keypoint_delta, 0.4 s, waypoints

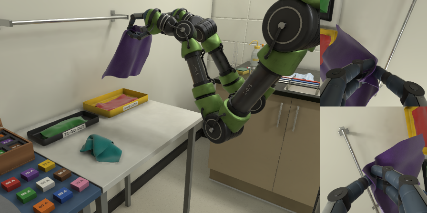R -8 109 1233, -79 31 54, 12 93 -35, 0, tips 0 -4 146, 12 4 147, -12 4 147. L -111 109 1082, -78 31 54, -38 -93 -1, 0, tips 0 6 143, 12 -6 146, -12 -7 145. Base. Camera 549, 1 37 93, 100 -2 0

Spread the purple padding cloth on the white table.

R500499496500500501500500501t500531477i500475485m500474484 L500500496499499500499499501t500475484i500523488m500521489 B499553500
